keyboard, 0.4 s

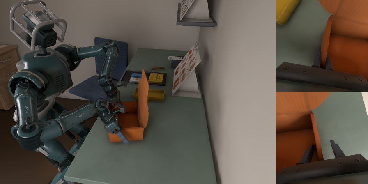R -59 694 765, 59 79 -16, 7 -25 -97, 56. L -89 695 1015, 43 90 4, 7 1 -100, 9. Base. Camera 1506, 0 50 87, 100 0 0

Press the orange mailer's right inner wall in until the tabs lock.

R> r16 s1 L> x3
